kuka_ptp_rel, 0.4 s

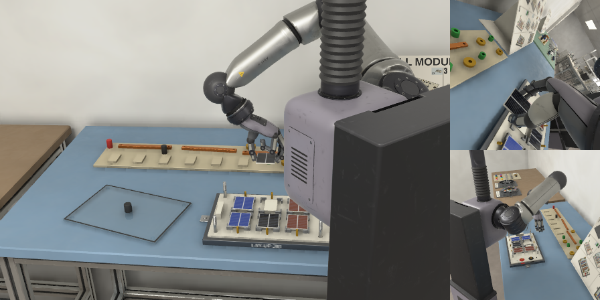R joints 120 18 52 107 127 94 19, 363 -75 107, -1 -2 -100, -64 -76 2, 41, tips 12 12 105, 20 65 105, 5 65 105, -8 35 50. Torso joints 792. Base. Camera -560 570 694, 77 -45 -45, -52 -85 -5

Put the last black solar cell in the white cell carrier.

PTP_REL {A1 -4.47, A2 -5.59, A3 -0.49, A4 5.01, A5 -1.16, A6 -8.66, A7 8.55}
GRIP(25.9)
